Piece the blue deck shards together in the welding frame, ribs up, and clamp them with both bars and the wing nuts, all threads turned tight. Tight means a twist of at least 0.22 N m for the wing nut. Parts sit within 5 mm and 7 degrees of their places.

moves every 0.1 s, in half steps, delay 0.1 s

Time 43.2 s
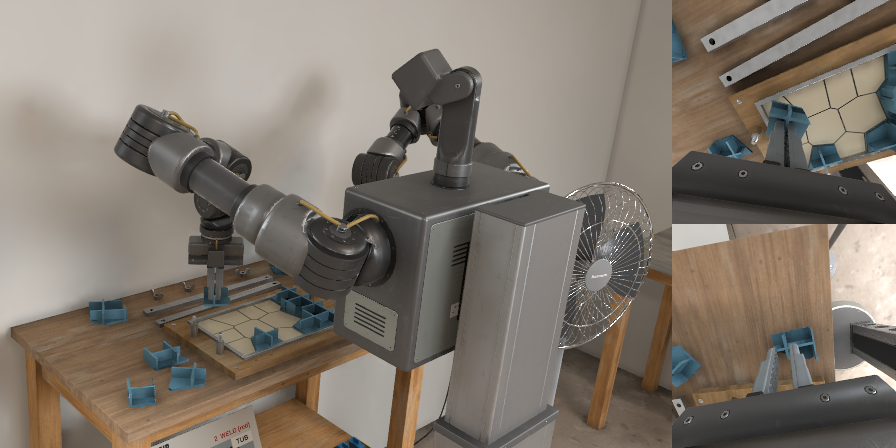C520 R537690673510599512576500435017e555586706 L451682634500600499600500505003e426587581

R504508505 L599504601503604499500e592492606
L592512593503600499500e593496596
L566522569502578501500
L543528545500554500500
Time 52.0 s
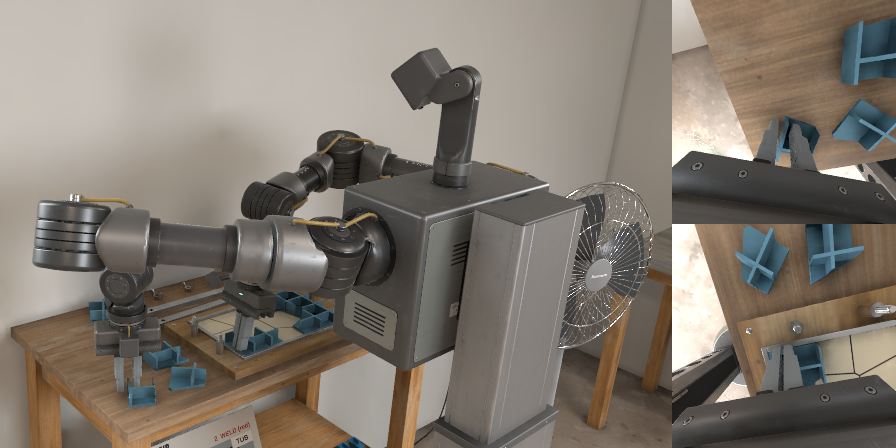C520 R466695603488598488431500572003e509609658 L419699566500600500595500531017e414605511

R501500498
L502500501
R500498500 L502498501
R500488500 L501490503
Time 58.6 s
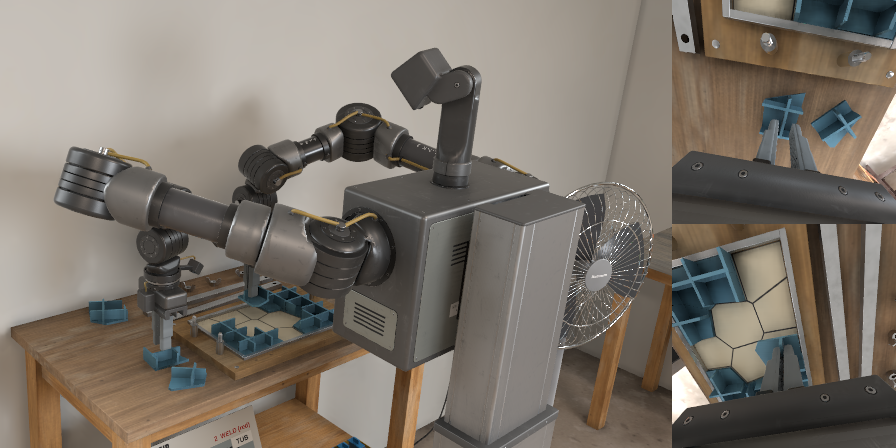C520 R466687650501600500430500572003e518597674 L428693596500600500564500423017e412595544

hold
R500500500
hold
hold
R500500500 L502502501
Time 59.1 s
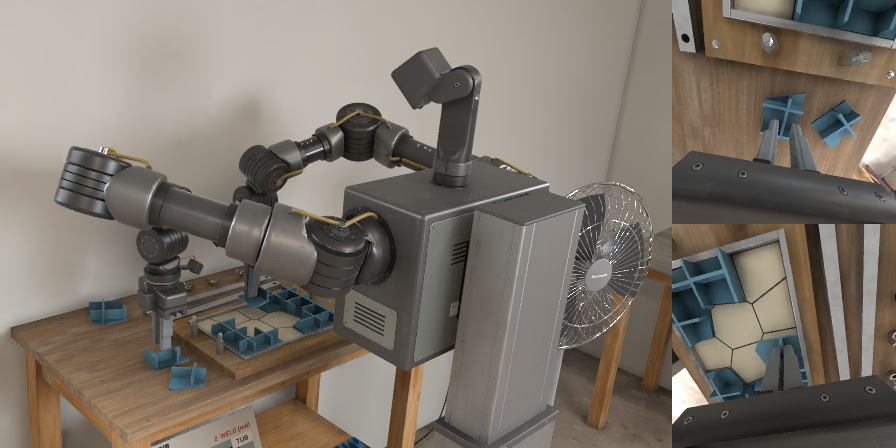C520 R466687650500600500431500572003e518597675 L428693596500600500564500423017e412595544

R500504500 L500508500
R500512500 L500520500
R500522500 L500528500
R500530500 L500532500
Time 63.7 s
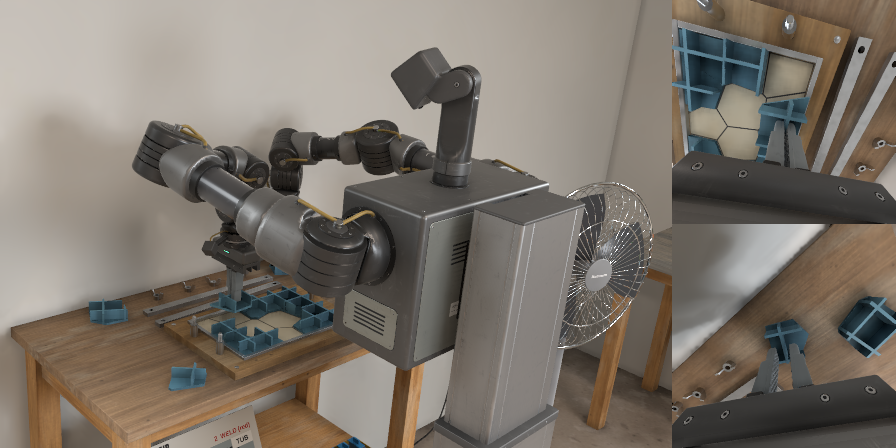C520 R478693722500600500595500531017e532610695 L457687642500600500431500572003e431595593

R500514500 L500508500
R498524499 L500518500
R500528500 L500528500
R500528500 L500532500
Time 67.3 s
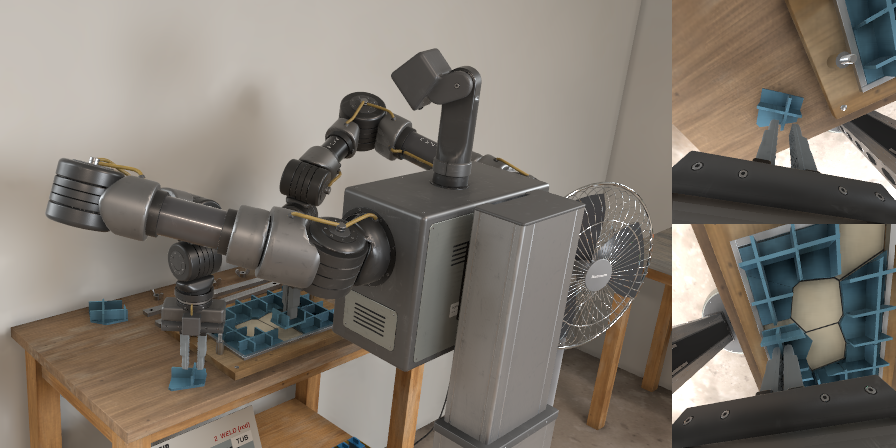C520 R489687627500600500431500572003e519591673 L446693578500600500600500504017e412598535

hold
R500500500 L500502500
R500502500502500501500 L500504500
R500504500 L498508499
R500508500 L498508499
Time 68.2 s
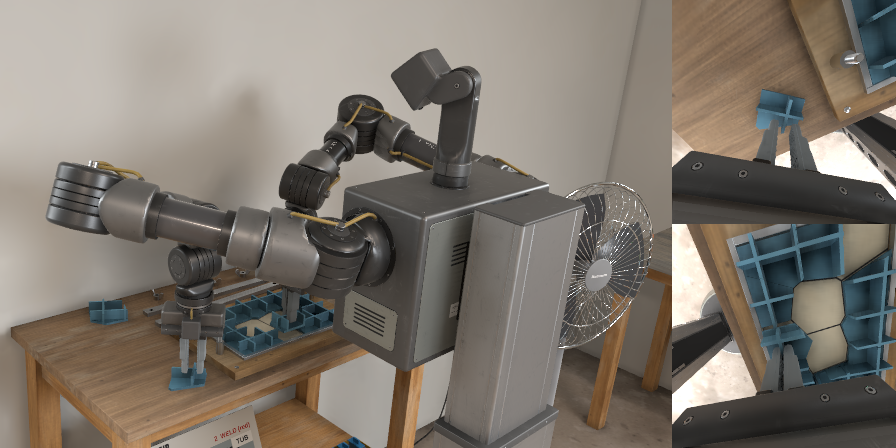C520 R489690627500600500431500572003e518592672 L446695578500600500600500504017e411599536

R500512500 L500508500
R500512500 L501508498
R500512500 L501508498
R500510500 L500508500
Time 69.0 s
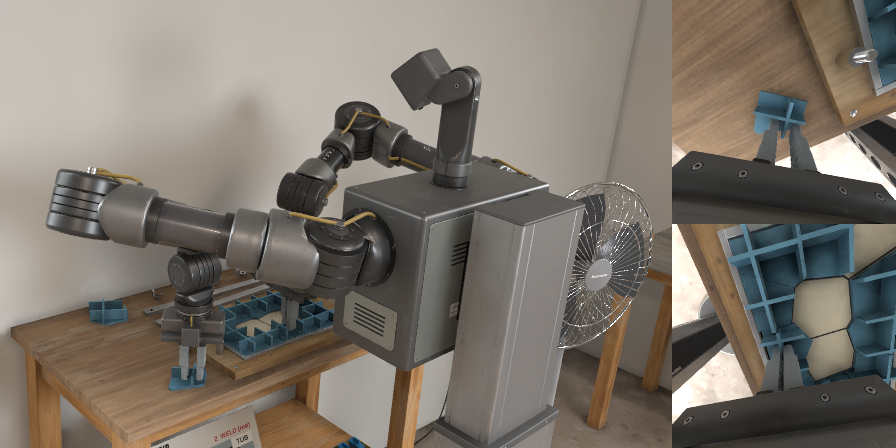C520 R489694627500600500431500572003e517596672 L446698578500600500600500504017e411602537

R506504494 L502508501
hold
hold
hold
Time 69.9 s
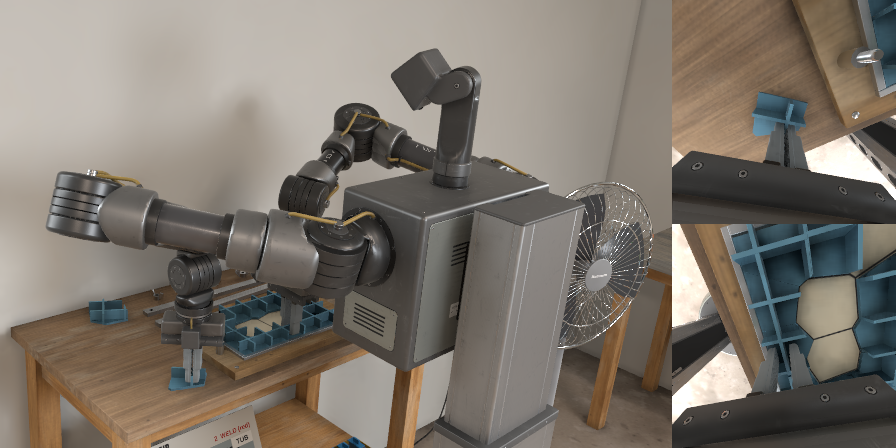C520 R490695626499600500431500572017e517597672 L446699578500600500600500504003e411603537

R500488500 L500490500
R501474503 L499474502500496500500
R505454516500498500500 L502444513500482500500
R511442538500496500500 L502420529500462500500e513430510
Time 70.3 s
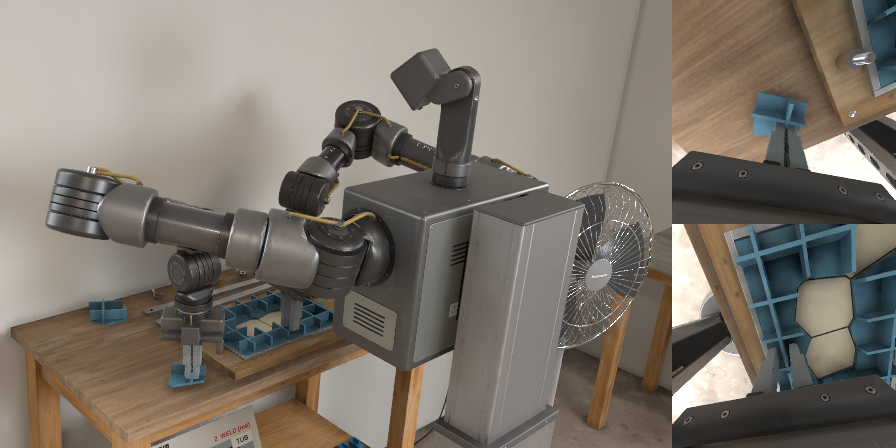C520 R489693626499600500431500572017e517595672 L446697578500600500600500505003e411602537

R519452577500492500500 L504420558500428500500e519424540
R529474612500490500500 L505438585498400499500e521438569
R533494638501488498500 L506466607498380499500e521462594
R535500646501488498500 L504486615498376499500e521482601
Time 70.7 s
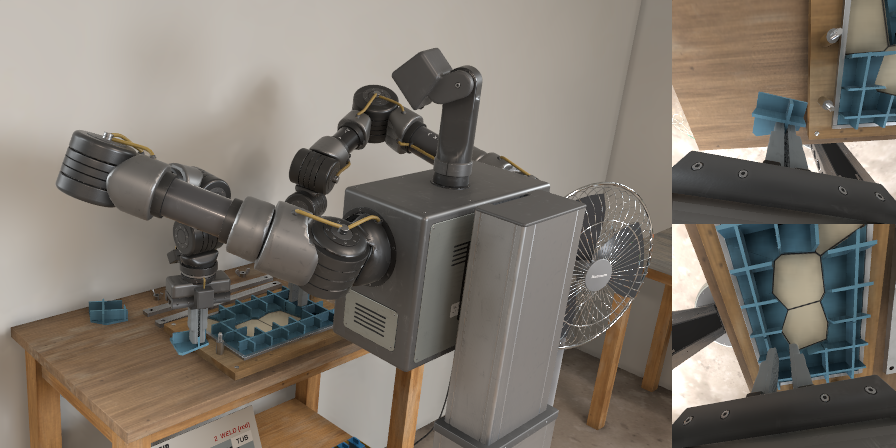C520 R493684641499600500427499568017e526588682 L447683590500600500584500554003e414589543

R535500646500488500500 L505498613500374500500e522492600
R537498647500488500500 L506500611502374501500
R536498644500488500500e590494564 L507500610501374503500
R537500647501486498500e584496554 L506500611499374502500
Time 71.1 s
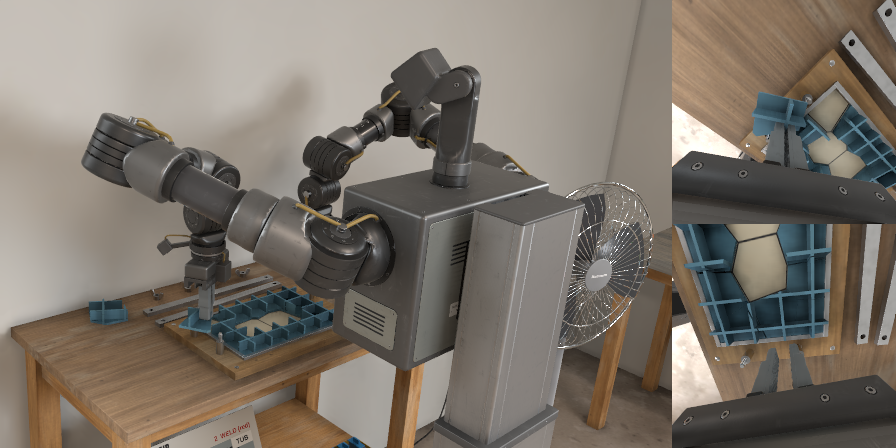C520 R500684670500600500421500562017e543587699 L448682612500600500517500599003e418586562

R537500647501486498500e580496545 L505502606500378500500
R535500646500488500500e572500538 L503506593502390501500
R535500646502488501500e566498530 L503520564502418501500
R534502643502488501500e556508527 L501530535502450501500
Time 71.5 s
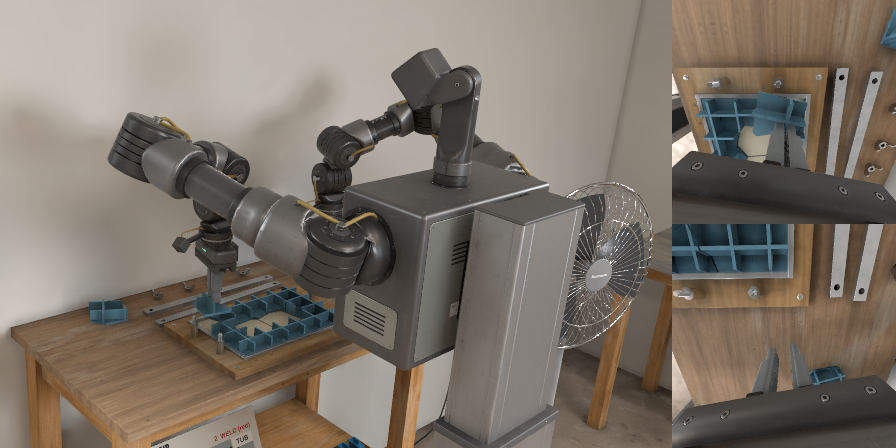C520 R507684698500600499416500555017e559587709 L448683631500600500442500582003e424589579

R534520636503488499500e542538528 L500528512500478500500
R531536625501488498500 L498514503
R522544591501490498500e511550518
R514538556e507544513
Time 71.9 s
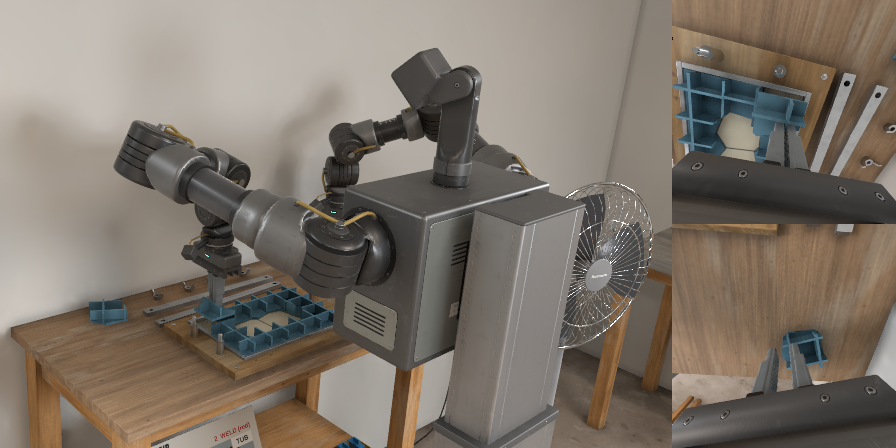C520 R513689724500600499412501548017e568592714 L449687634500600500431500572003e425594583

R506524522
hold
hold
hold
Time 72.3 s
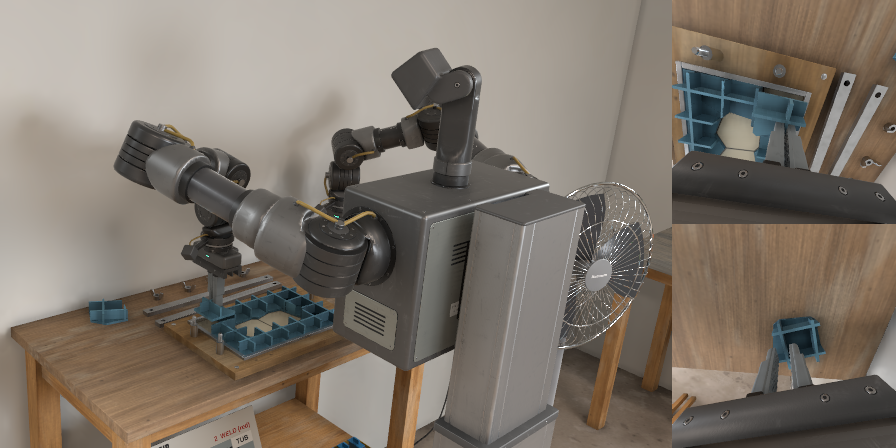C520 R514693729500600500412500547017e569598716 L449687634500600500431500572003e425594583

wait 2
L501500498
R498504499 L501504498
R498508499 L499506497
R498510499 L498510499
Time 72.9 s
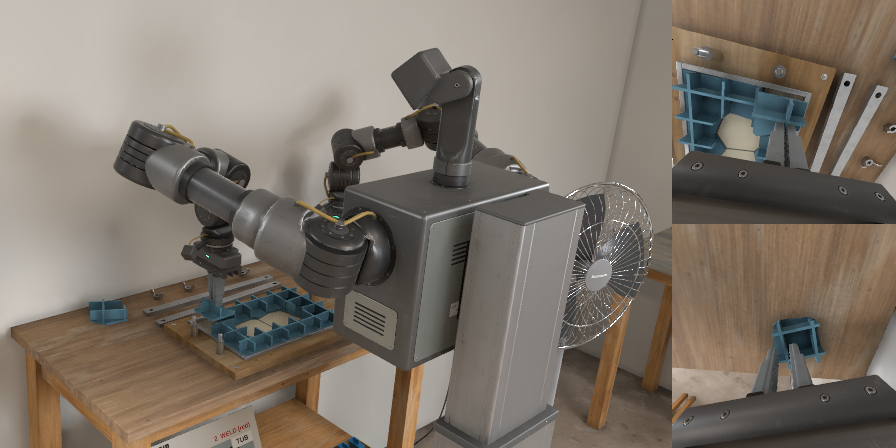C520 R514693728500600500412500547017e568598715 L449687634500600500431500572003e425594583

R500508500 L500510500
R500508500 L502512501
R500508500 L502512501
R500508500 L500512500
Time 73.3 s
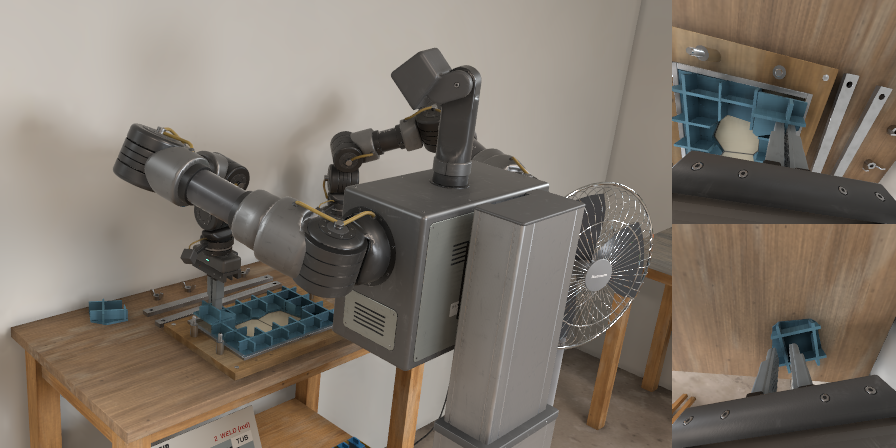C520 R514695728500600500412500547017e568599716 L449689634500600500431500572003e425595584

R500508500 L500512500
R500510500 L500510500
R500510500 L500510500
R501508498 L500510500
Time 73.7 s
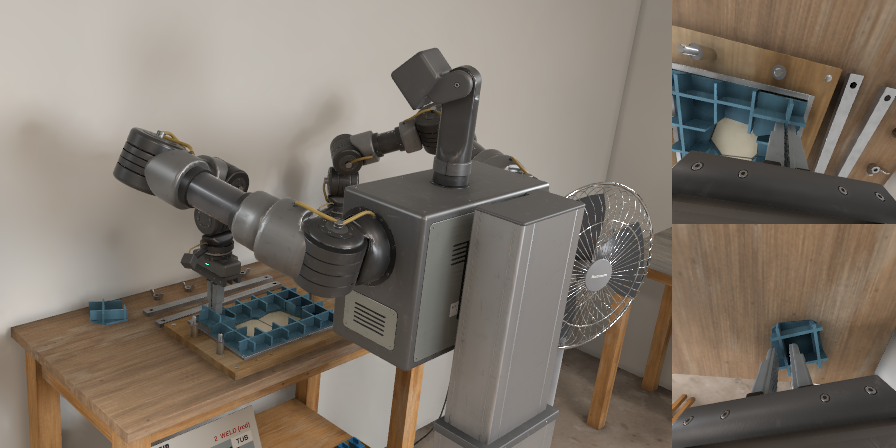C520 R514696728500600500412500547017e568600716 L449692634500600500431500572003e425597584

R501508498 L500512500
R501508498 L500512500
R500508500 L498510499
R500508500 L498508499
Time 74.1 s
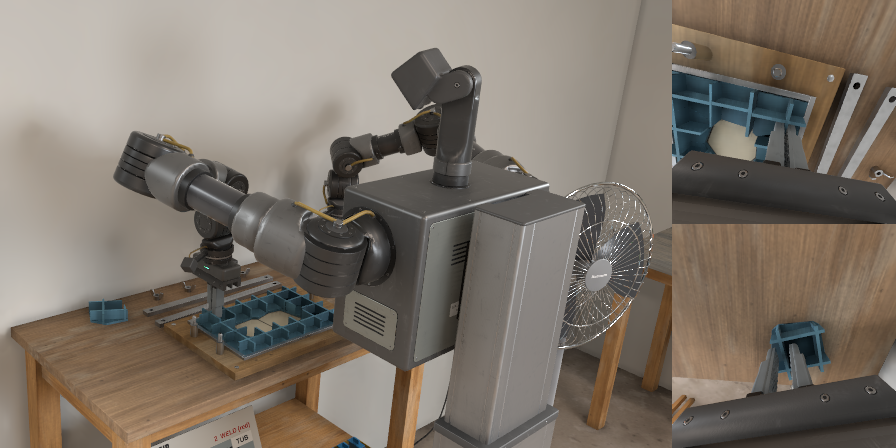C520 R514698728500600500412500547017e568601716 L449694634500600500431500572003e425599584

R500506500
R500504500
R500498500
hold
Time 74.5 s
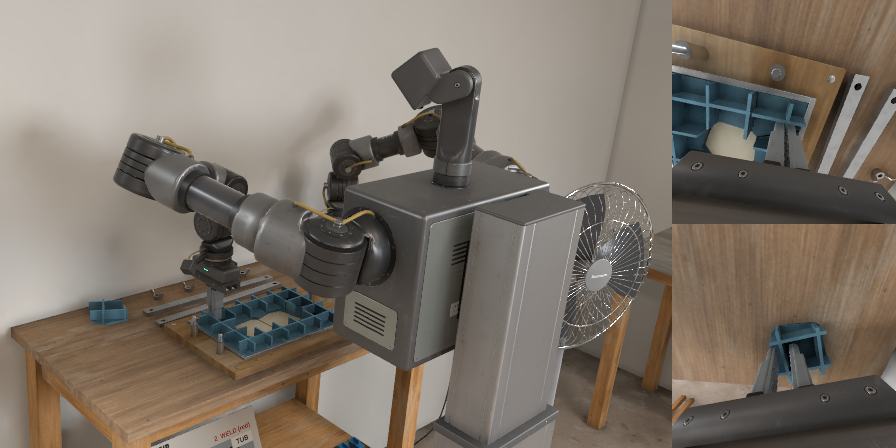C520 R514699728500600500412500547017e567602716 L448695634500600500431500572003e424599584

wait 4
L501500498
hold
hold
R500498500500498500483 L500502500500498500514
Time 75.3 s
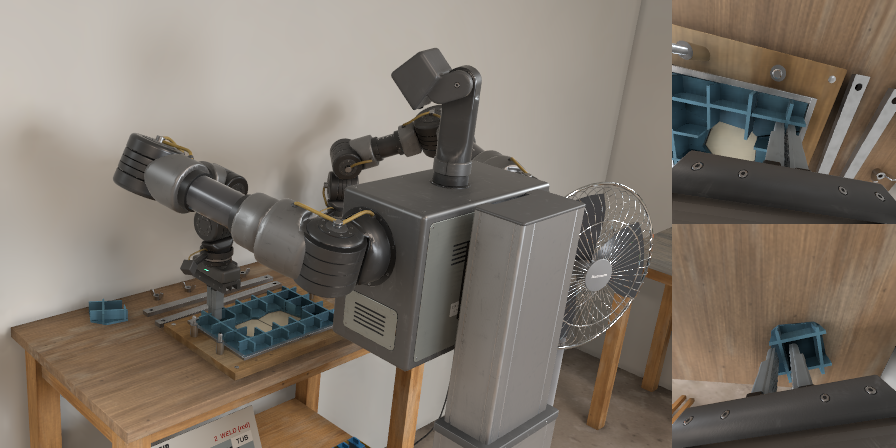C520 R514699728500600500412500547017e567602716 L448695634500600500431500572003e424599584

hold
hold
hold
hold
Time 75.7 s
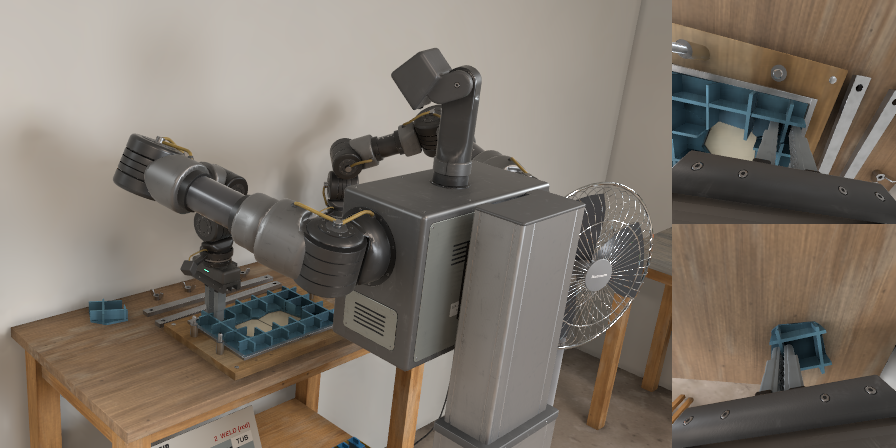C520 R514699728500600500411500546003e567602716 L448695634500600500430500572017e424600584

hold
R499498497 L500498500
R497490489500502500500 L498486499
R490474476500504500500 L498474499500502500500
R477444443500506500500 L491466500502504501500
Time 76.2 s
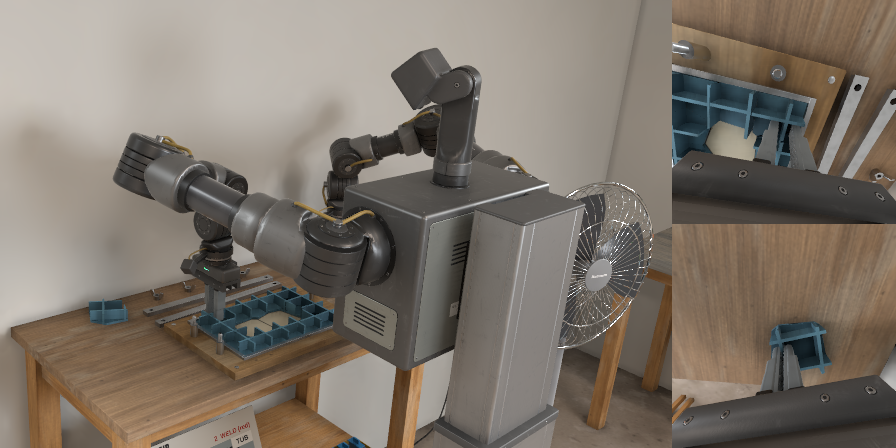C520 R514698728500600500411500546003e567602716 L448694634500600500430500572017e424599584

R462422408500508500500 L477468501501508498500
R451422379500510500500 L437478501501518498500
R446440364500512500500e449462469 L399492505500528500500
R442468358498512499500e434474463 L367500508500534500500
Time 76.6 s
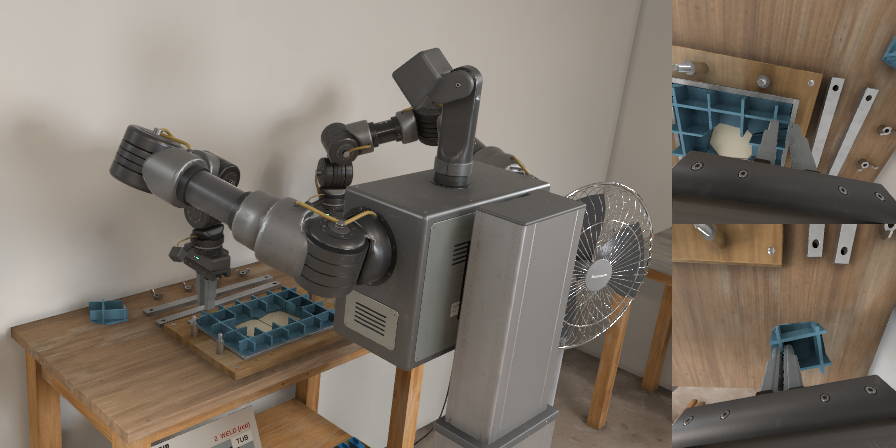C520 R508686713500600501414500551003e564594713 L444688634501600500435500576017e424595581

R442488358498512499500 L356502511500536500500
R444498359498512499500e415486448 L352500511502536501500
R446500359500512500500e411484438 L354502510501536503500
R446500359499512502500e410488431 L367508508501534503500
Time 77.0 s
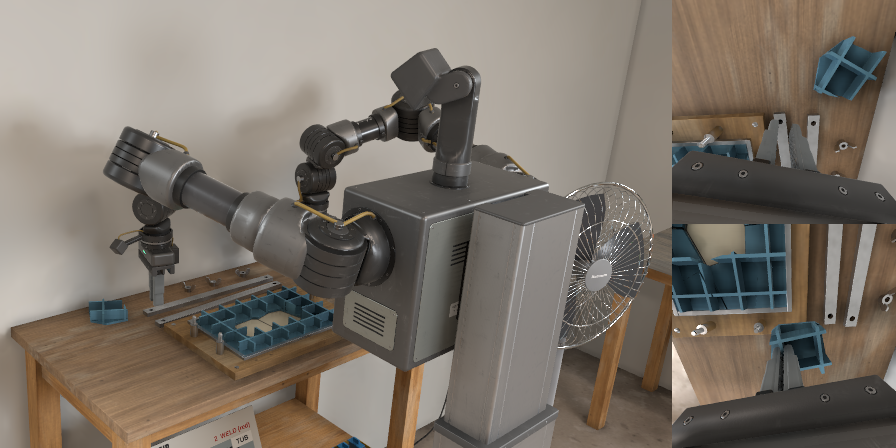C520 R496682683501600501419500558003e550591705 L414689636501600500456501590017e422596579

R445500357499512502500e410502427 L389516506501530503500e512540536
R445502361497512501500e413508422 L431522505501520503500e507544525
R443500360498512499500 L467520502501512503500e503534515
R445500361500512500500 L490512501
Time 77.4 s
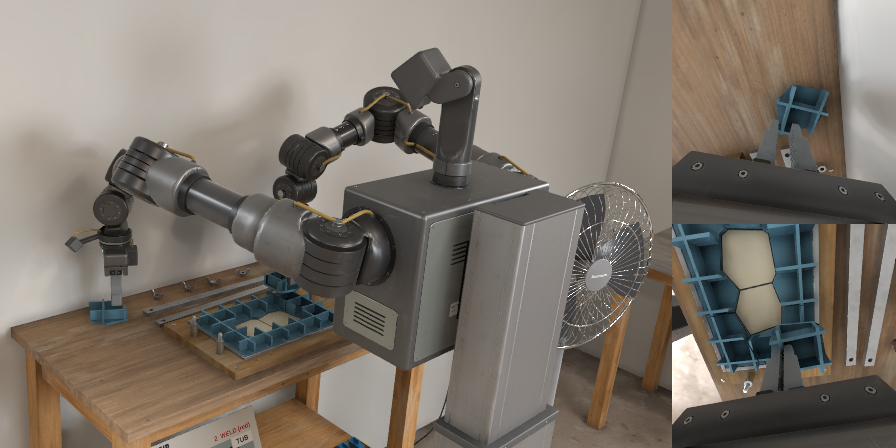C520 R486682659500600500423500564003e533590691 L395691637501600500472500596017e424602585

R447502365500512500500
R455516383499512502500
R467530412499510502500
R480528450
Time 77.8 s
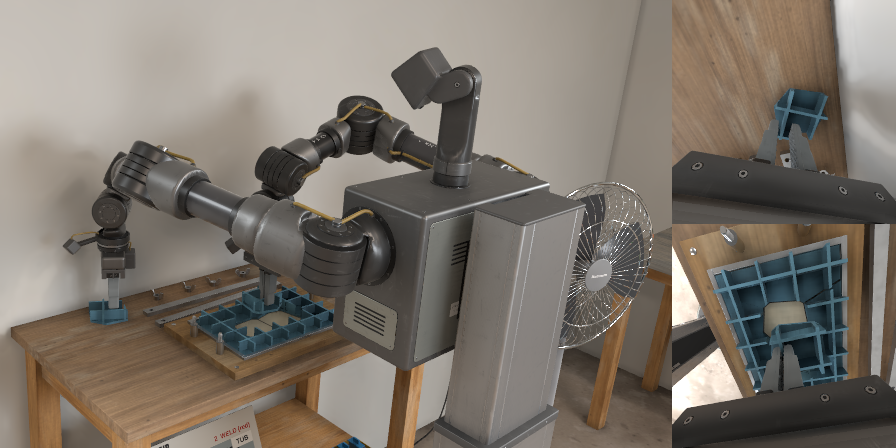C520 R476683633501600500429501570003e518592672 L394693637500600500474500597017e424603586

R491516479
R498506495
hold
hold
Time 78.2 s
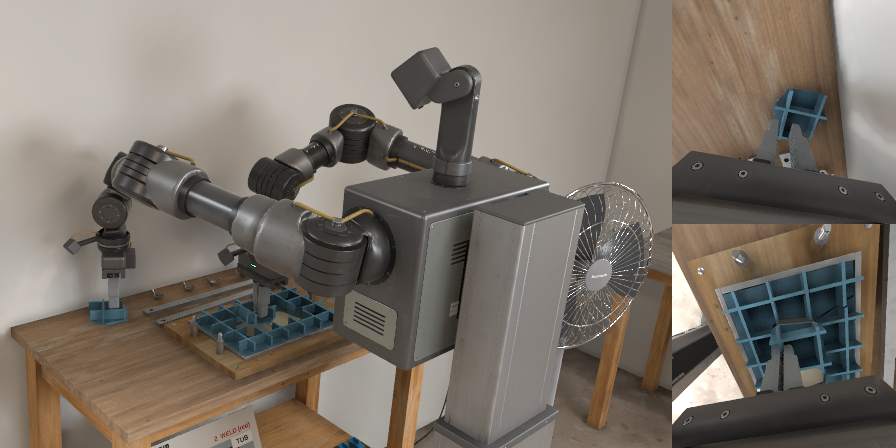C520 R474687626500600500430500572003e514596666 L394693637500600500474500597017e424603586

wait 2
R499498502 L501502498
R498498503502502501500 L501506498
L501508498
R498500499 L501508498
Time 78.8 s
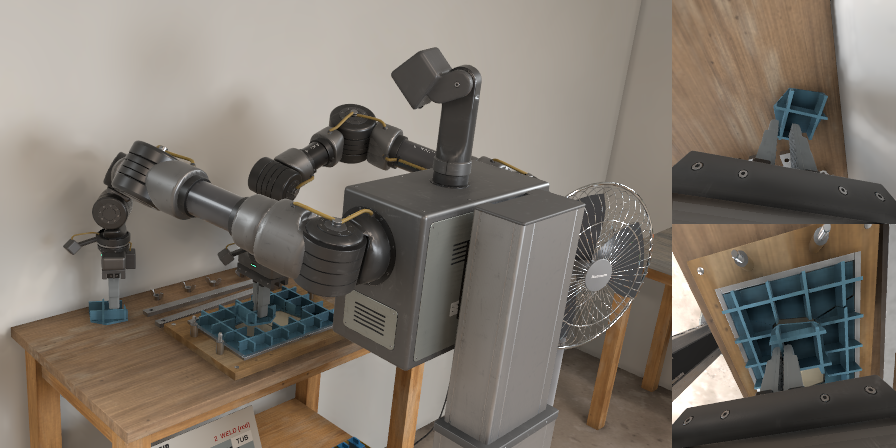C520 R473687626500600500430500572003e514596666 L394693637500600500474500597017e424604585

R500504500 L500508500
R500508500 L500508500
R500512500 L500508500
R500512500 L500508500
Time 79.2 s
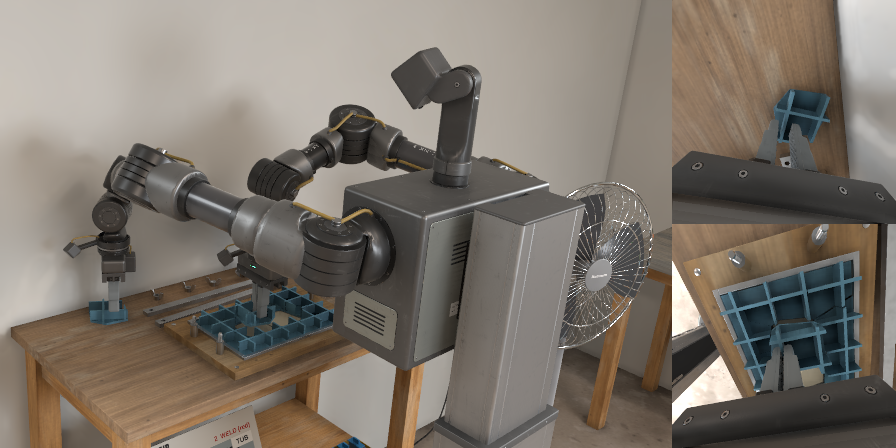C520 R473688626500600501431499572003e514597666 L394695637500600500474500597017e424605585

R500514500 L500508500
R500498500 L500498500
hold
hold
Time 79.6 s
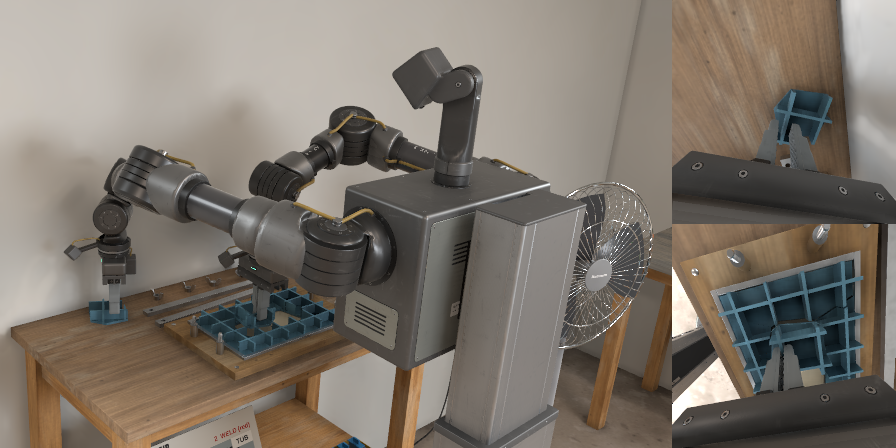C520 R473689626498600501431498573003e514597666 L394696636499600500474500597017e424605586

L500500500
hold
hold
L500500500
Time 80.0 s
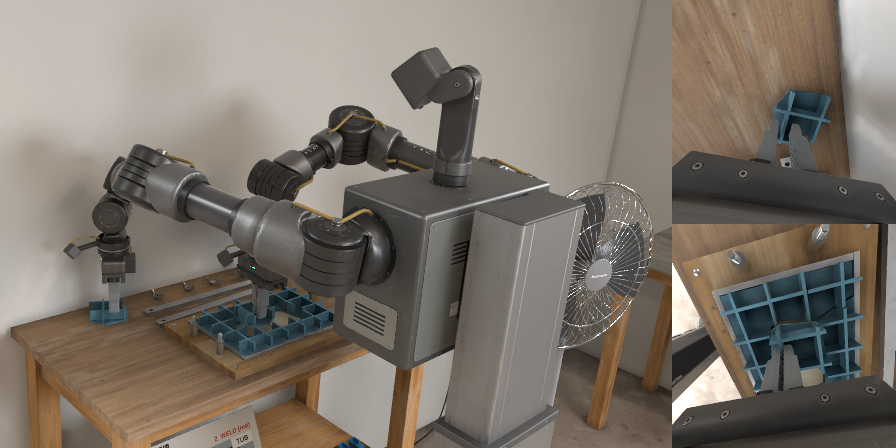C520 R473688626500600501431499572003e514597666 L394695637500600500474500597017e424605585

R502502501
R502506501
R502512501
R502516501
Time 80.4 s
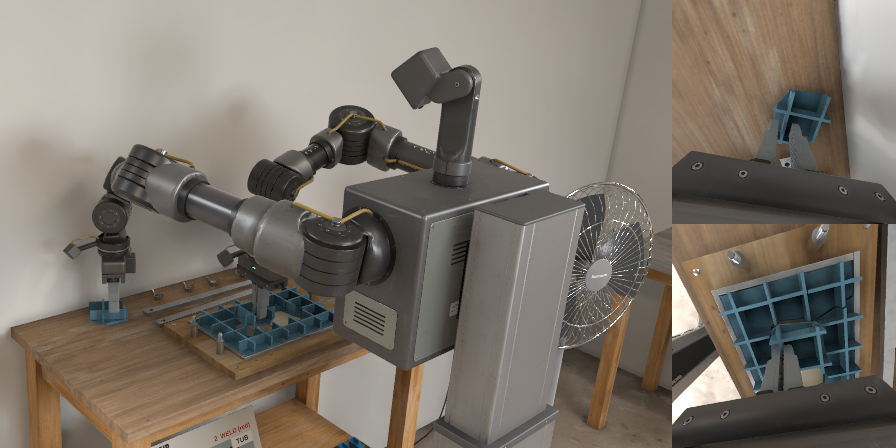C520 R473688626499600501431499572003e514597666 L394695637500600500474500597017e424605585

R500500500500500500500
R500496500499500497500
R499496502497500496500
hold
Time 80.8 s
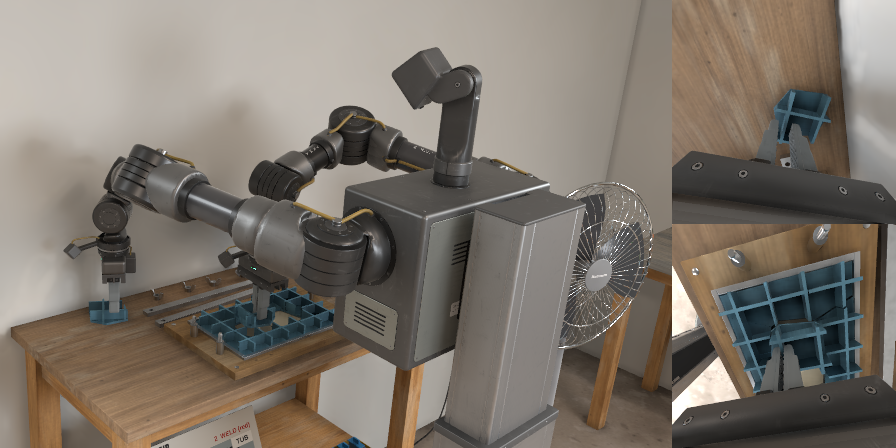C520 R473688626499600502431498572003e513597666 L394695637500600500474500597017e424605585

hold
hold
R503498499
R503496499
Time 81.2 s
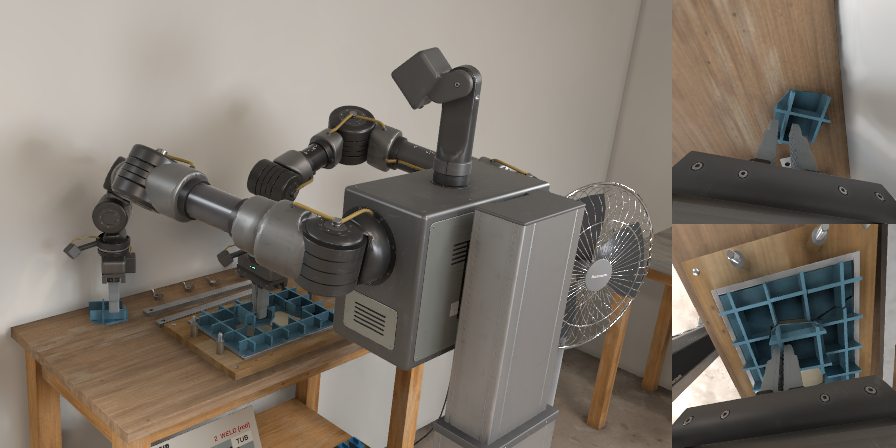C520 R473688627499600501431499572003e514597666 L394695637500600500474500597017e424605585

hold
R500496500
hold
hold
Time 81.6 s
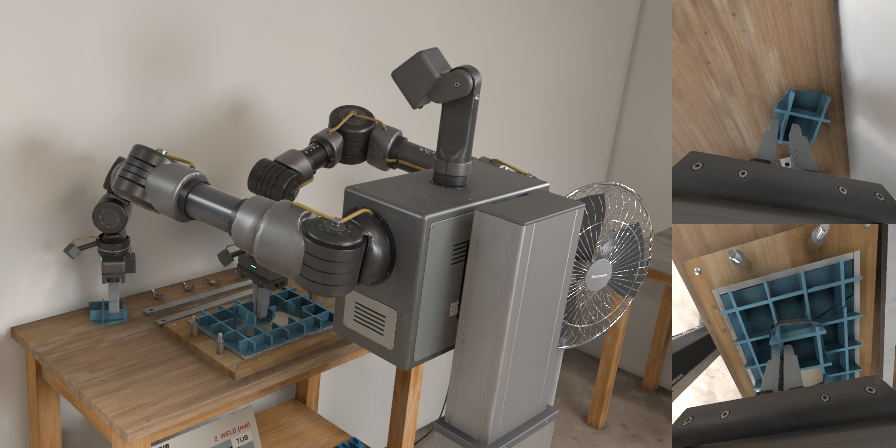C520 R473688626500600501431499572003e514597666 L394695637500600500474500597017e424605585

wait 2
R501500498498500499500 L500494500
L500490500
L500490500
R500504500 L502498501
R500510500 L502504501
